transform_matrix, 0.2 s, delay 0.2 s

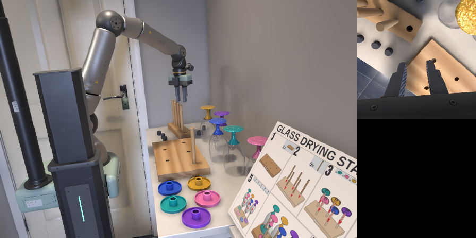R 303 -430 223, 0 0 -100, -72 -69 0, 29. Base. Camera -923 -211 489, 95 -15 -28, -18 -98 -8
matrix: 0.690 -0.724 -0.002 0.303 -0.724 -0.690 -0.002 -0.430 0.000 0.003 -1.000 0.223; gripper: 0.029
base: 0.000 0.000 0.000

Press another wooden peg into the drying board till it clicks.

matrix: 0.690 -0.724 0.001 0.375 -0.724 -0.690 -0.004 -0.436 0.004 0.002 -1.000 0.208
